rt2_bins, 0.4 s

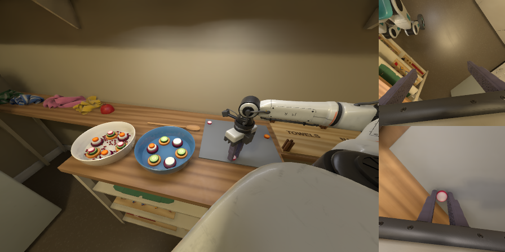R 269 -464 874, 0 0 -100, -20 -98 0, 27. L 305 447 1235, 0 0 -100, 0 100 0, 128. Base. Head -43 38. Camera 133 -59 1342, 58 -54 -61, -68 -73 0

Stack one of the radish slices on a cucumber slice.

0 147 150 163 128 128 130 205 128 128 128 128 128 128 0 128 128 128 128 128
